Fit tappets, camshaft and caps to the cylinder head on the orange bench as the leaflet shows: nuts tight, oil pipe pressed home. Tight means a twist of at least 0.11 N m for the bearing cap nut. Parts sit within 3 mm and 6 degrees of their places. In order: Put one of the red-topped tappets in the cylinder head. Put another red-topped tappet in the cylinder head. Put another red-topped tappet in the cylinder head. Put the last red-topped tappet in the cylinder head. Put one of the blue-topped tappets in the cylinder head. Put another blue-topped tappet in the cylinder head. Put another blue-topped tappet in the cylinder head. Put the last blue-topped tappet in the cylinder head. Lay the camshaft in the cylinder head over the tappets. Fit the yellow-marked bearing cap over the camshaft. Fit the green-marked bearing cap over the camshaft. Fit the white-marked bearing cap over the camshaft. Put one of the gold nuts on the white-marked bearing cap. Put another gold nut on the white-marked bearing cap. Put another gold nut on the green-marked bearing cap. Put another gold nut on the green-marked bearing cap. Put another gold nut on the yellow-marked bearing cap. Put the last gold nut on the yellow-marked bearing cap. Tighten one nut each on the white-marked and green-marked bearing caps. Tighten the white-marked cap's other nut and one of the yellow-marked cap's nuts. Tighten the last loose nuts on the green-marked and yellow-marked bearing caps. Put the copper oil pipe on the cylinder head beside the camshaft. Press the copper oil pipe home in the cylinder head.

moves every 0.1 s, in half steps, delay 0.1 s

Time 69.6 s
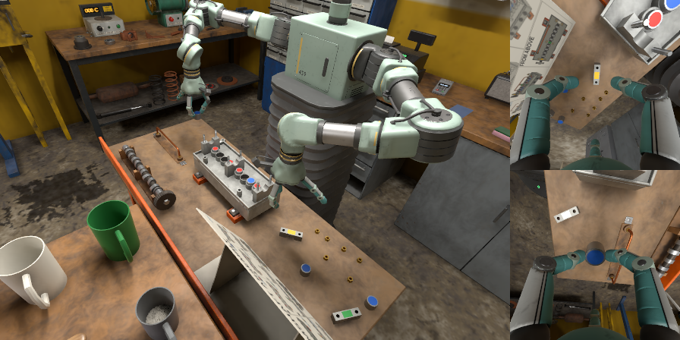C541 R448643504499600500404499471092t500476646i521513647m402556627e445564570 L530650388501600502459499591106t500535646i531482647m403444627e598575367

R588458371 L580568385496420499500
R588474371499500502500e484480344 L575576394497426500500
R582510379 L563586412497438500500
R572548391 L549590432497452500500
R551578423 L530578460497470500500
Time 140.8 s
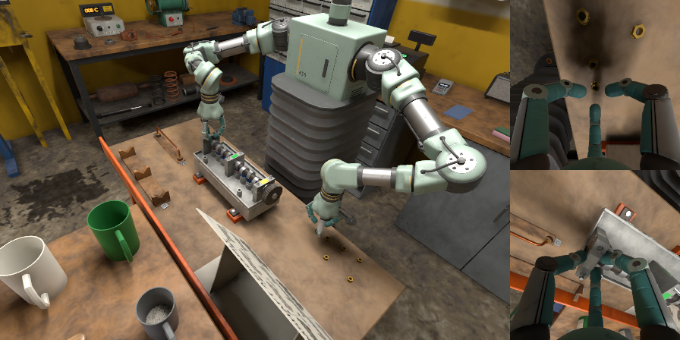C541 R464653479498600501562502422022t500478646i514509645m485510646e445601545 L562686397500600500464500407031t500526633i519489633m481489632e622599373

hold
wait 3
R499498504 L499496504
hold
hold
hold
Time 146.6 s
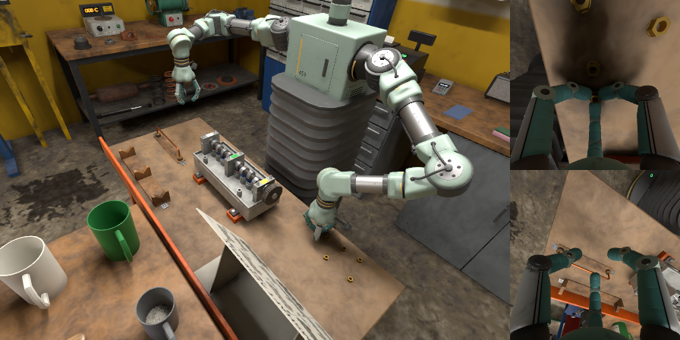C541 R430644536500600500562500421044t500469646i526515647m474515646e461582600 L561694398500600500468500405011t500514633i512494633m488493633e620604375

Lt500498498i495503497m505503497
R503498500 Lt500494495i490505492m509505492
Lt500491494i487507490m512507490
Lm511506492
Li489506492
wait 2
L502476501e498482493
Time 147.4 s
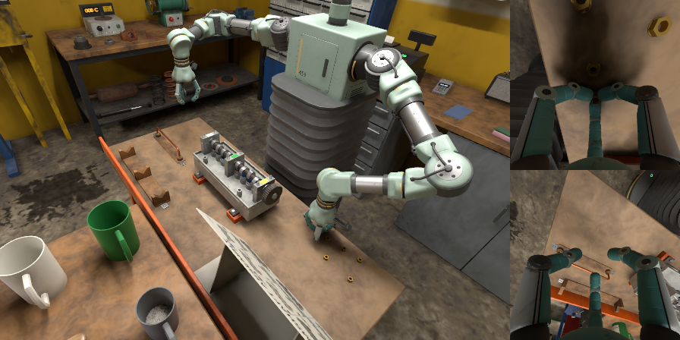C541 R430644536500600500562500421044t500469646i526515647m474515646e461582600 L561695398500600500468500405009t500513631i511494631m489494631e620605375

L502448501
L497408503
L494380508
L482360519
L468354533
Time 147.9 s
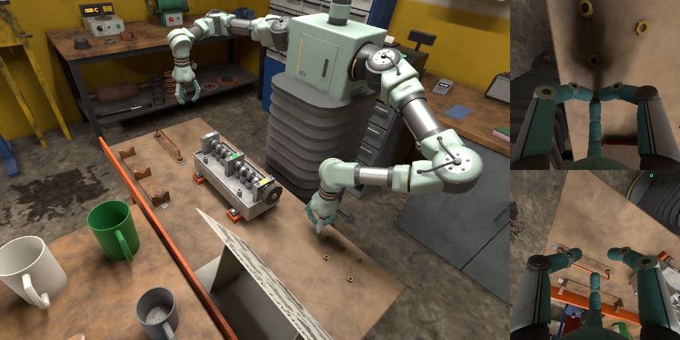C541 R430644536500600500562500421044t500469646i526515647m474515646e461582600 L560680398500600500468500405009t500513631i511494631m489494631e621596372

L447362550
L429378566500498500500
L411402582e353484485
L400424596e327490495
L392446603501498498500e311500512
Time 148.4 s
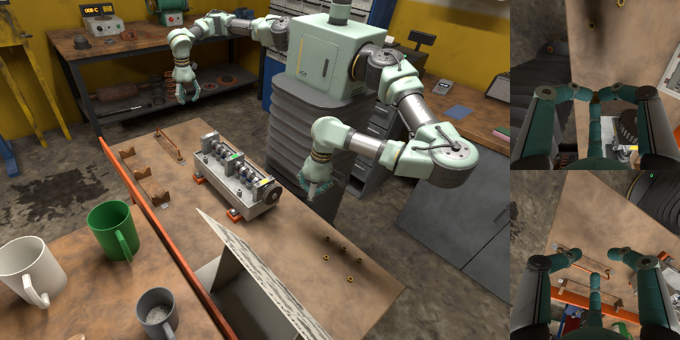C541 R430644536500600500562500421044t500469646i526515647m474515646e461582600 L547654411500600500469499405009t500513631i511494631m489494631e599590369

L388460608e308506531
L387468609500496500500e314508546
L387470609e324502559
L387472609e334496572
L387472609502498501500
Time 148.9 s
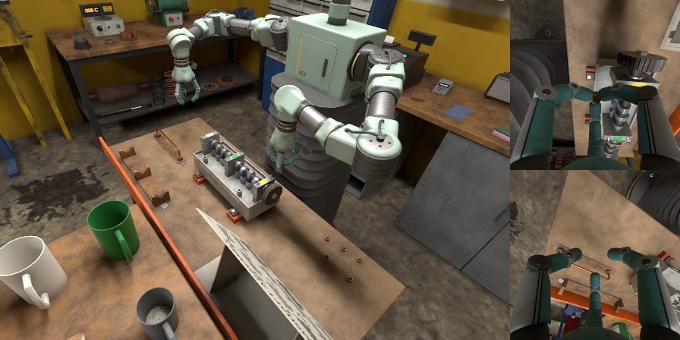C541 R430645536500600500562500421044t500469646i526515647m474515646e461582600 L523646433500600499471500404009t500513631i511494631m489494631e560591378

L387472609
L388470608502498501500
L388470608
L388470608499498502500
L388474608
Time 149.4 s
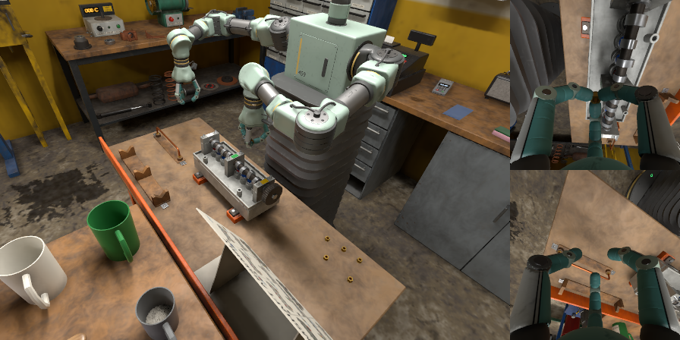C541 R430645536500600500562500421044t500469646i526515647m474515646e461582600 L498640456501600500472500404009t500513631i511494631m489494631e532587399

L388480608500496503500
L388492608
L392506603
L412532584502498501500
L437550560
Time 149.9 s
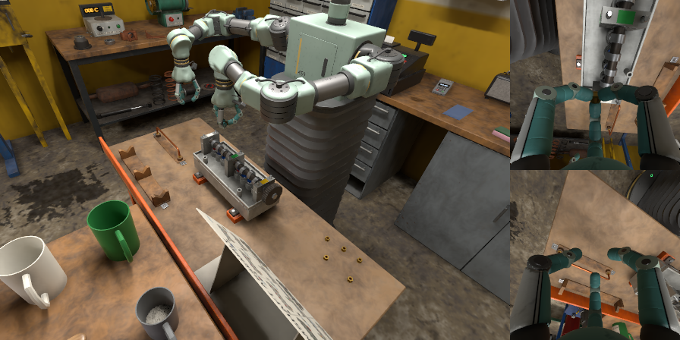C541 R430645537500600500562500421044t500469646i526515647m474515646e461582600 L474639479501600500474500403009t500513631i511494631m489494631e516584426

L467556532
L487548513
L500530500
L504514498
hold
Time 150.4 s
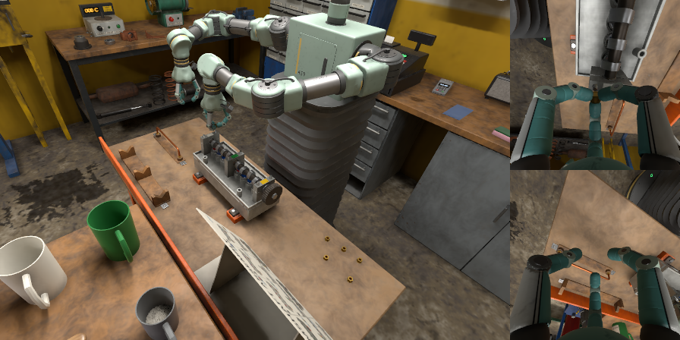C541 R430644536500600500562500421044t500469646i526515647m474515646e461582600 L467649485501600500474500403009t500513631i511494631m489494631e514590432

hold
hold
hold
L504498498
L507498498
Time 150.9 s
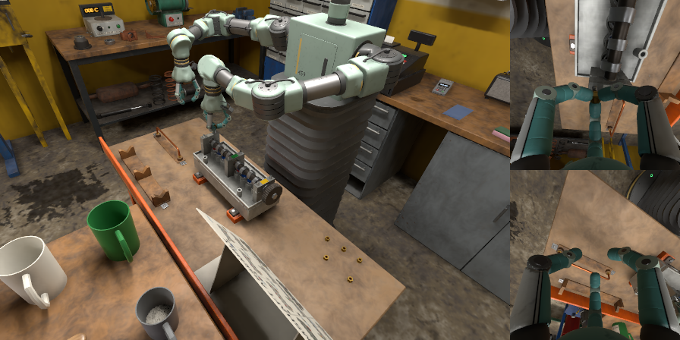C541 R430645537500600500562500421044t500469646i526515647m474515646e461582600 L467649485500600500474500403009t500513631i511494631m489494631e514590432

hold
hold
hold
hold
L503504500
L503510500499500502500
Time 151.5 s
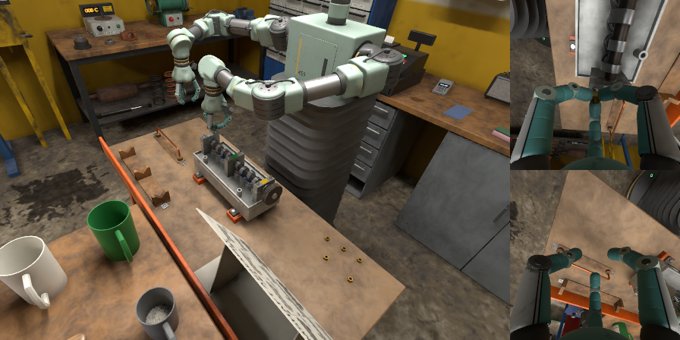C541 R430645536500600500562500421044t500469646i526515647m474515646e461582600 L467649485500600500475500403009t500513631i511494631m489494631e514590432

L504514498
L506512499
L504512498
L503512500
hold
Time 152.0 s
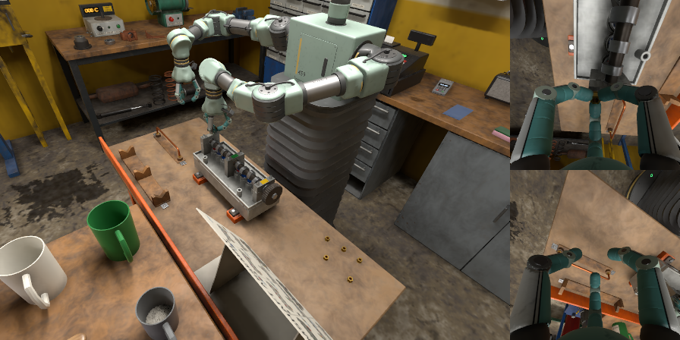C541 R430645537500600500562500421044t500469646i526515647m474515646e461582600 L467652485500600500474500403009t500513631i511494631m489494631e515592432

hold
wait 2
Lt500496498i494504496m506504496
Lt500500499i499500500m501500500
Lt500502500i501499500m499499500
Lt500503500i502499500m498499500
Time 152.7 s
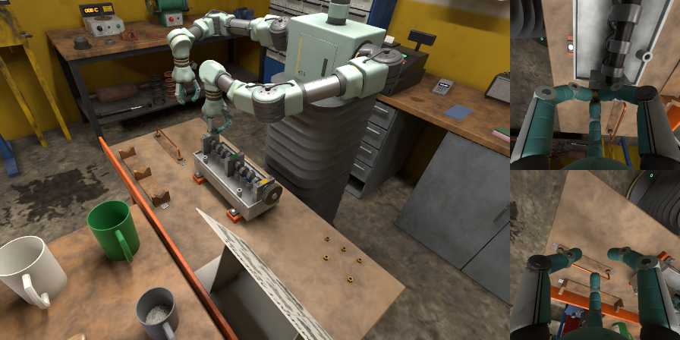C541 R430645536500600500562500421044t500469646i526515647m474515646e461582600 L467653485500600500474500403010t500514631i511494632m488493632e515592432

Lt500504500i503499499m497499499
Lt500502500
Li502499500m498499500
Lt500501501i502499501
L504498501i502499501m498499501
Li502499501
Li501499501m499499501
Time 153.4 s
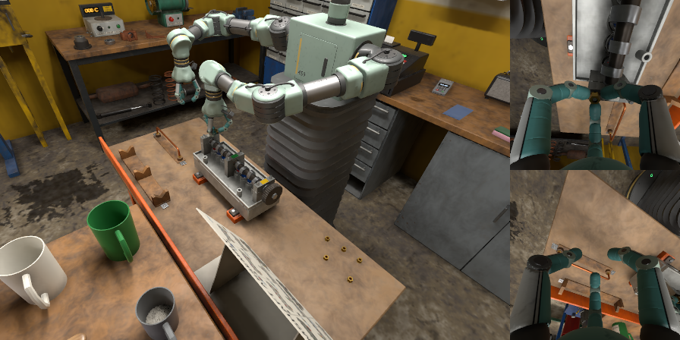C541 R430645536500600500562500421044t500469646i526515647m474515646e461582600 L467653484500600500475500403020t500518632i516491632m484491632e515592432

hold
Lt500501500
hold
L504494498t500504500i503498500m497498500e499504504
L505474497e498490499
L512452492e500476487
L535432469500502500500e508466458
L564430443e525464420
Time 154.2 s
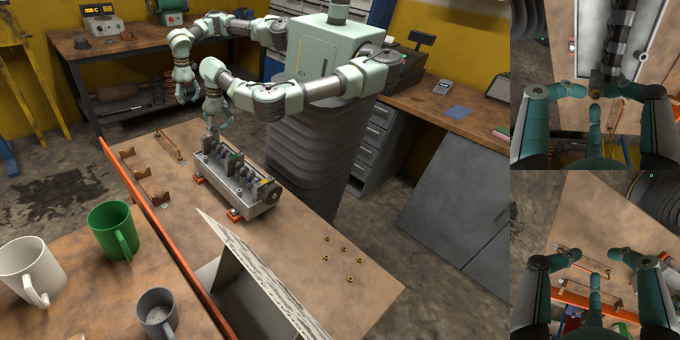C541 R430645537500600500562500421044t500469646i526515647m474515646e461582600 L469647483500600500474500403028t500522632i519489633m481489633e515590430

L593448413500502500500e545478390
L610468398500502500500e563488374
L619490390500504500500e577504372
L622502390e586510380
L622510390500504497500e596516387
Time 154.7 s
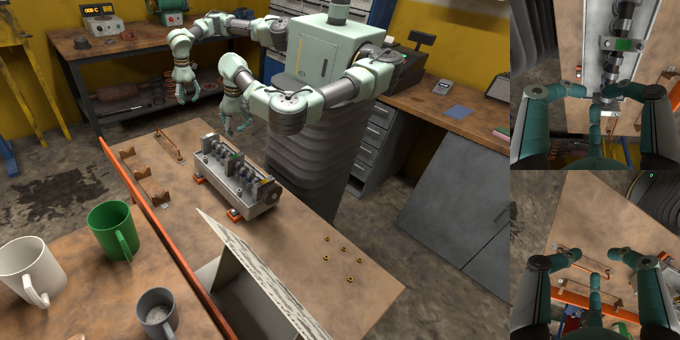C541 R430645536500600500562500421044t500469646i526515647m474515646e461582600 L490641463499600500472499404028t500522632i519489633m481489633e529588404

L620512392500504497500
L620512392500504497500
L622512390498504499500
L620512389500504500500
L620514389500504500500
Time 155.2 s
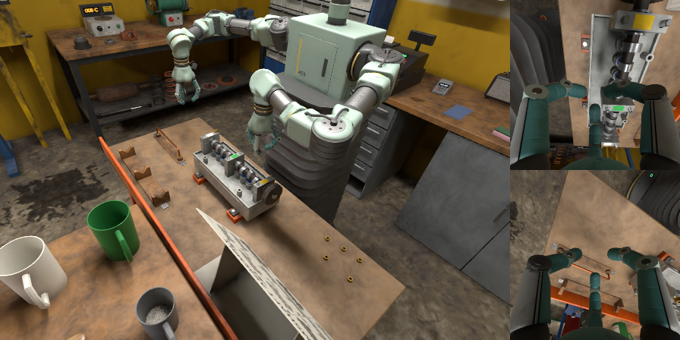C541 R430645536500600500562500421044t500469646i526515647m474515646e461582600 L515644440499600500469499405028t500522632i519489633m481489633e554589381

L622514390501504498500
L620512392500504497500
L620512392500504497500
L619512390498504499500
L619518390500504500500
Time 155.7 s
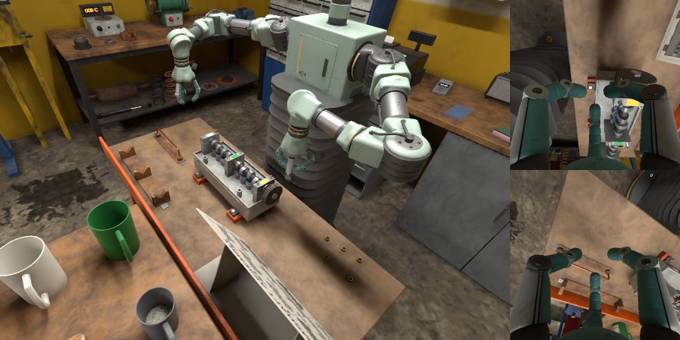C541 R430644536500600500562500421044t500469646i526515647m474515646e461582600 L540647416500600500467500406028t500522632i519489633m481489633e592587369

L618528392500504500500
L613550398
L604572406498504499500
L588598422
L570618438
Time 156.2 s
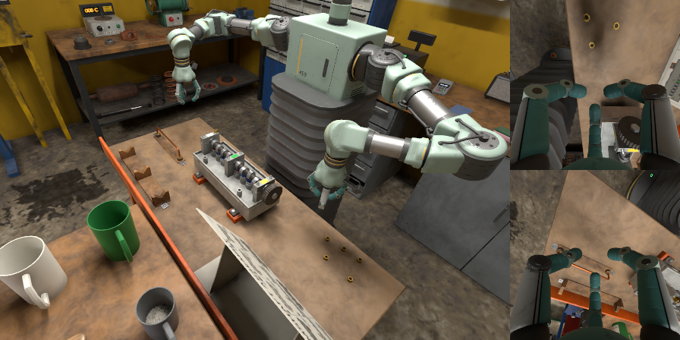C541 R430644536500600500562500421044t500469646i526515647m474515646e461582600 L562659395500600500464500407028t500522632i519489633m481489633e627586372

L547628458
L530624475
L514602488e489534501
L508576496
L503542500
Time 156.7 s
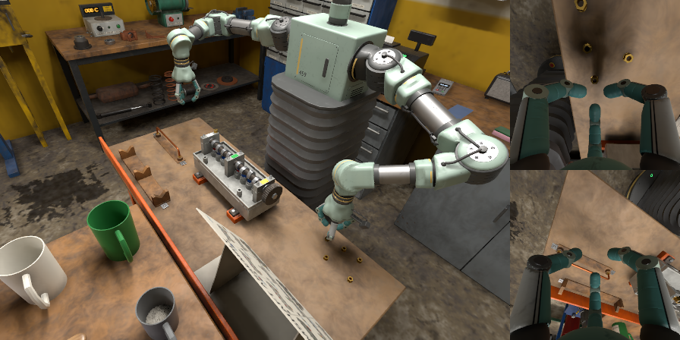C541 R430644536500600500562500421044t500469646i526515647m474515646e461582600 L569683389501600500464500407028t500522632i519489633m481489633e630593374

L503518503
hold
hold
L502498501
hold
hold
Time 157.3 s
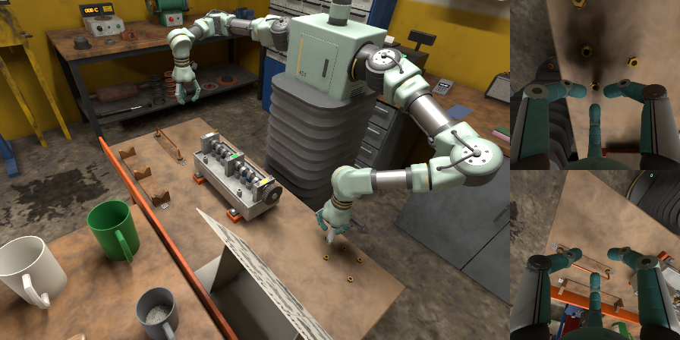C541 R430644536500600500562500421044t500469646i526515647m474515646e461582600 L569686389500600500464500407028t500522632i519489633m481489633e629594374

hold
L499498502
hold
L499498502
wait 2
L500512503
L501526506502502501500
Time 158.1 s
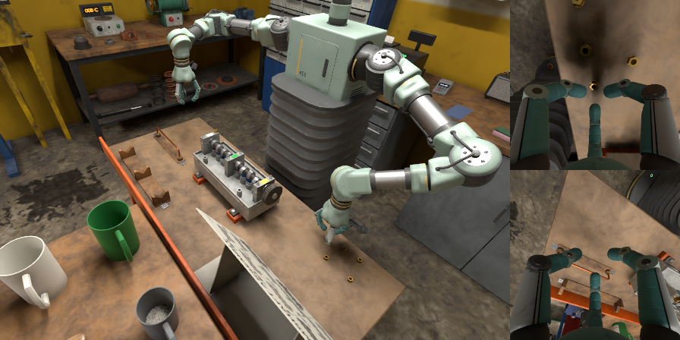C541 R430644536500600500562500421044t500469646i526515647m474515646e461582600 L568686389500600500464500407028t500522632i519489633m481489633e629595374

L501538506
L502540504
L502536501
L503528503
L502516501
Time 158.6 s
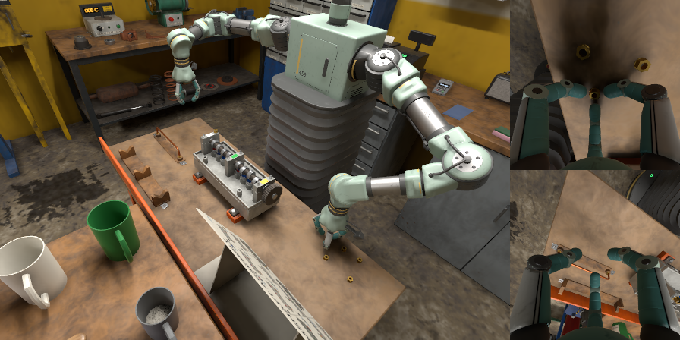C541 R430644536500600500562500421044t500469646i526515647m474515646e461582600 L568694390500600500463500407028t500522632i519489633m481489633e627599375

hold
hold
hold
Lt500496501i497502501m503502501
Lt500495501i496502501m504502501
hold
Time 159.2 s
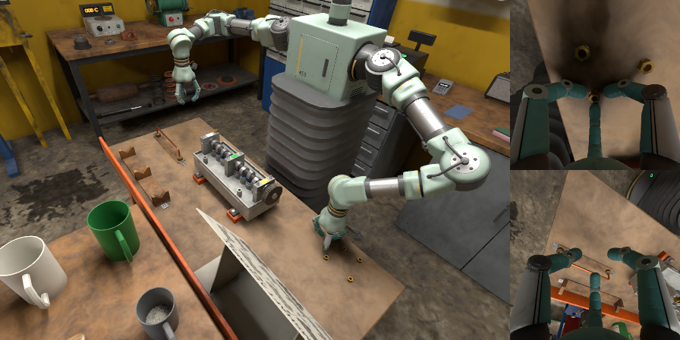C541 R430644536500600500562500421044t500469646i526515647m474515646e461582600 L568695390500600500463500407024t500520632i518490632m482490632e627599375

Lt500496500i496502500m504502500
Lt500497500i496502500m504503500
Lt500497500i496502500m504503500
Lt500497500i496502500m504502500
Lt500496500i496502500m504502500
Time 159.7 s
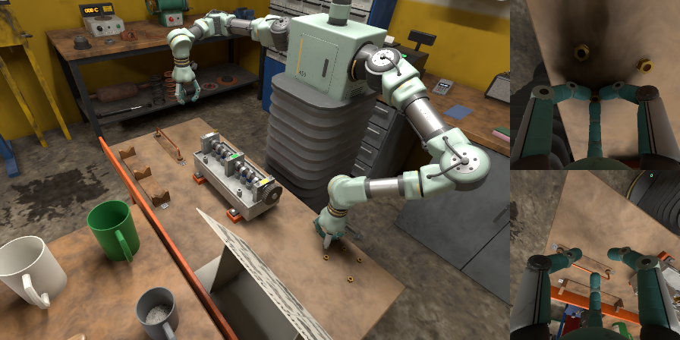C541 R430644536500600500562500421044t500469646i526515647m474515646e461582600 L568695390500600500463500407012t500515632i512493632m488493632e627599375

Lt500498498i496502497m504502497
Lt500495496i492505493m509505493
Lt500492493i488507489m512507489
Lt500492495i489507491m511507491
hold
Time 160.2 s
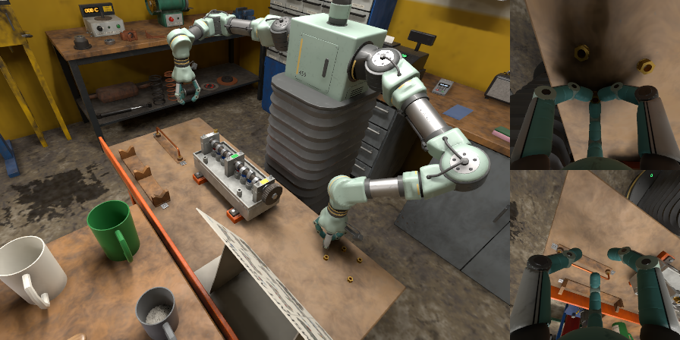C541 R430644536500600500562500421044t500469646i526515647m474515646e461582600 L568695390500600500463500407009t500513631i511494631m490494631e627599375

Li489506492
Lm511506492
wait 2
L503476500
L502448501
L500408500
L500378503
L495354506
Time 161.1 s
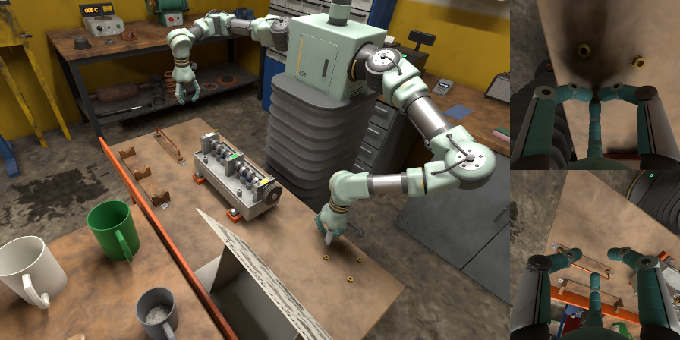C541 R430644536500600500562500421044t500469646i526515647m474515646e461582600 L568686390500600500463500407009t500513631i511494631m490494631e630594374

L487346513
L467348528e483452486
L446360544500498500500e445458476
L421382563e397476469
L402408578e357488467
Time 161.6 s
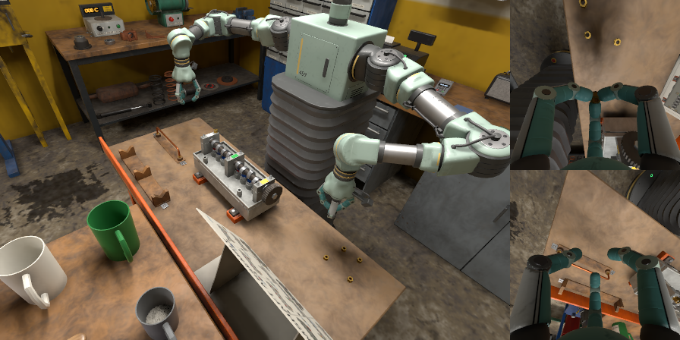C541 R430644536500600500562500421044t500469646i526515647m474515646e461582600 L562655395499600500464500407009t500513631i511494631m490494631e625584371

L387440589
L380464596501498498500
L374482599
L373492601500496500500
L373496601
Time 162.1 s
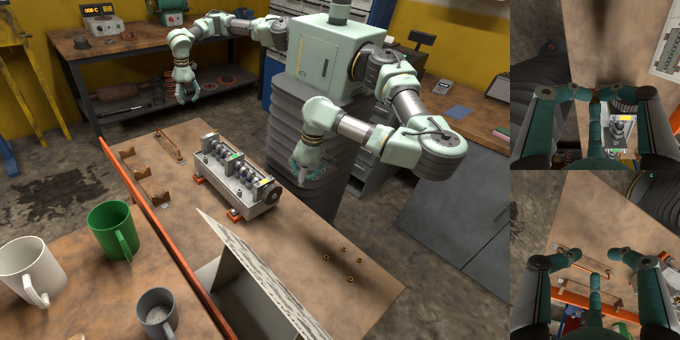C541 R430645536500600500562500421044t500469646i526515647m474515646e461582600 L537645414500600500465500406009t500513631i511494631m490494631e587586369

L375496602
L376496600
L376496600502498501500
L374496599
L374496599
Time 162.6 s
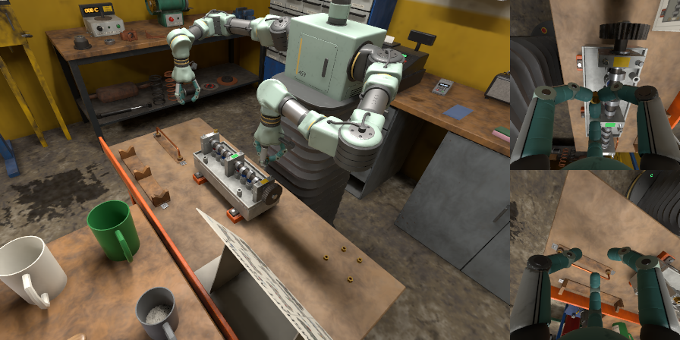C541 R430645537500600500562500421044t500469646i526515647m474515646e461582600 L510644435501600500466500406009t500513631i511494631m490494631e552588383

L374496599499498502500
L377496599
L377496599500496503500
L377496599
L377498599
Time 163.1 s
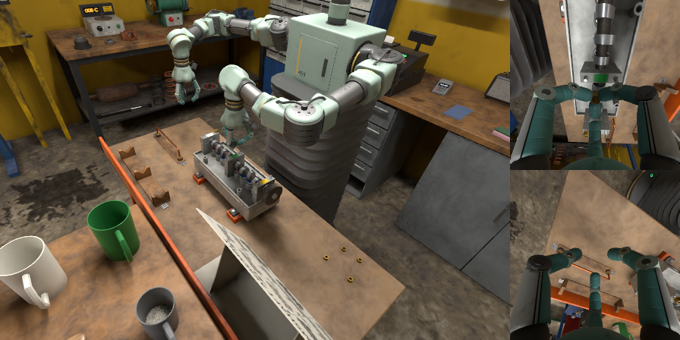C541 R430645537500600500562500421044t500469646i526515647m474515646e461582600 L483644456501600500468500405009t500513631i511494631m490494631e527587406

L380500596500498503500
L393506586
L412512571
L444520545
L472524521
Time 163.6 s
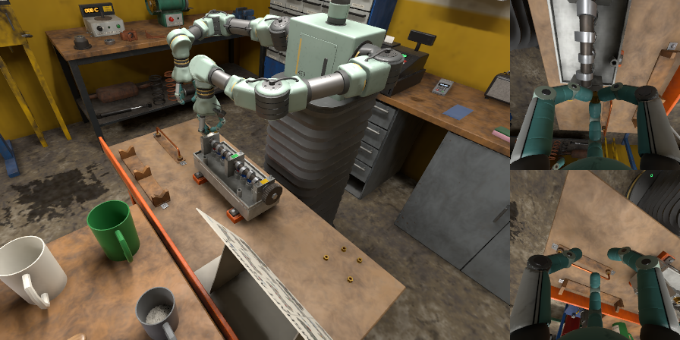C541 R430645537500600500562500421044t500469646i526515647m474515646e461582600 L459646475501600500469500405009t500513631i511494631m490494631e514586432

L491520505
hold
L503504500
hold
hold
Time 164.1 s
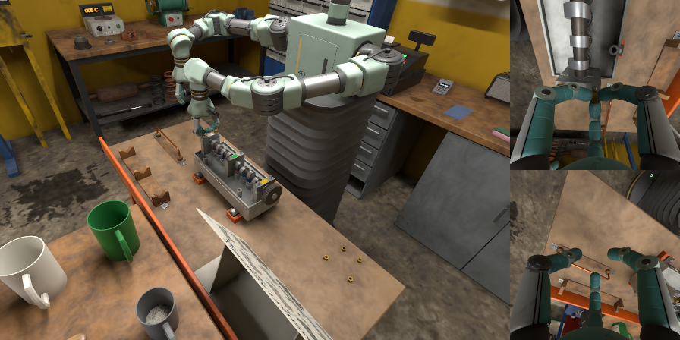C541 R430644536500600500562500421044t500469646i526515647m474515646e461582600 L456649476500600500469500405009t500513631i511494631m490494631e513588434

hold
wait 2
L504496498
hold
L507494498
hold
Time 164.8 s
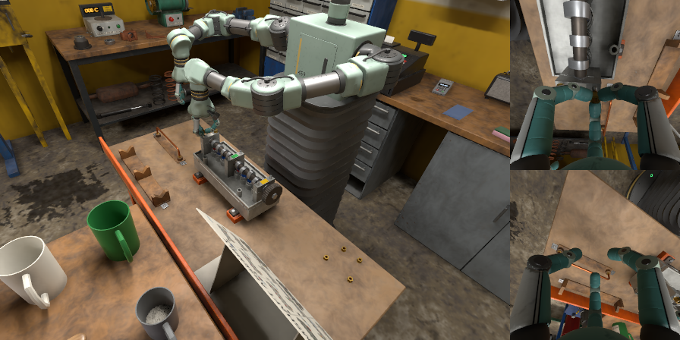C541 R430645536500600500562500421044t500469646i526515647m474515646e461582600 L456649476500600500469500405009t500513631i511494631m490494631e513588434

hold
hold
L504504498500498500500
L506510499
L506514499
L506512499
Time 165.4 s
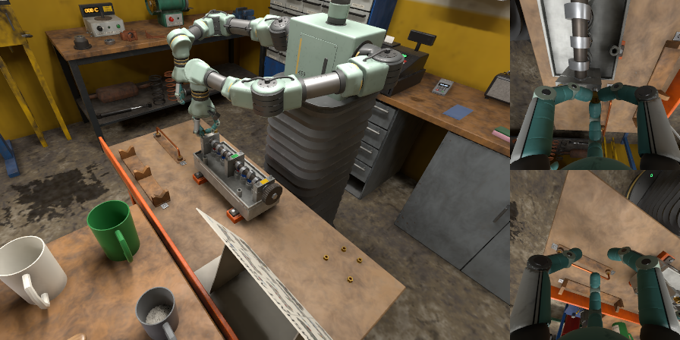C541 R430645536500600500562500421044t500469646i526515647m474515646e461582600 L457650476500600500470500405009t500513631i511494631m490494631e514589433

L504512498
L504512498
hold
hold
Lm509506495
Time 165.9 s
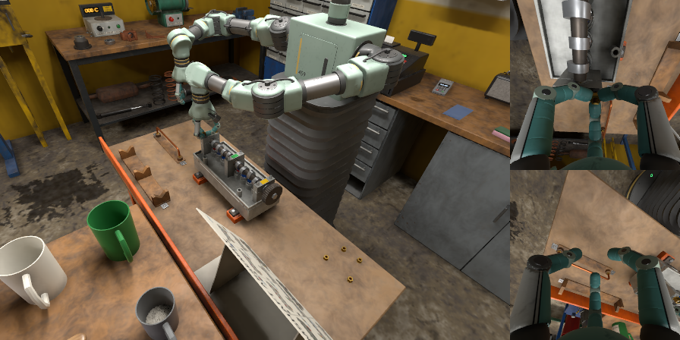C541 R430644537500600500562500421044t500469646i526515647m474515646e461582600 L457652476500600500470500405008t500513631i511494631m490494629e514590433

hold
hold
hold
Lt500496498i494503497m505503497
Lt500501500i500501500m501500500
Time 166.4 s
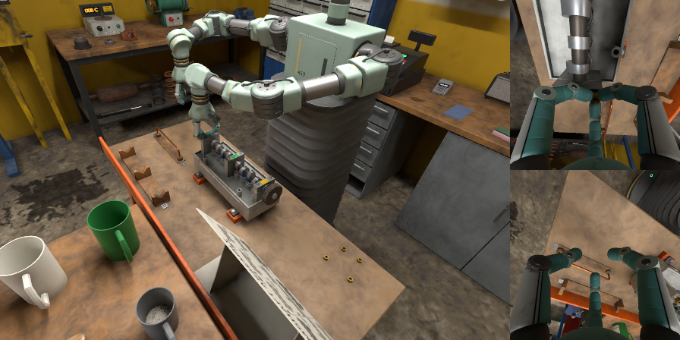C541 R430645536500600500562500421044t500469646i526515647m474515646e461582600 L457653476500600500470500405008t500513631i510494631m489494631e514590434

Lt500502500i501500500m499500499
Lt500503500i503499500m499499499
Lt500503500i503498500m498499499
hold
Li502499500
